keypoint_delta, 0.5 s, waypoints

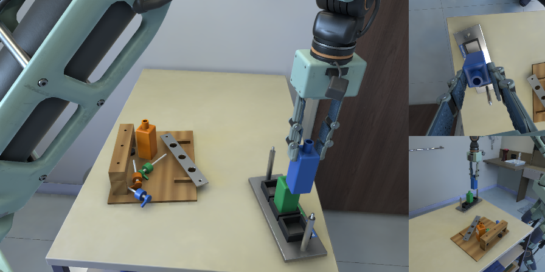R 198 388 519, -1 100 1, -99 -1 -13, 39. Base. Camera 623, 1 57 82, 100 -2 0

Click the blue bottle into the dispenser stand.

R509591492493499501513500496 B500500500
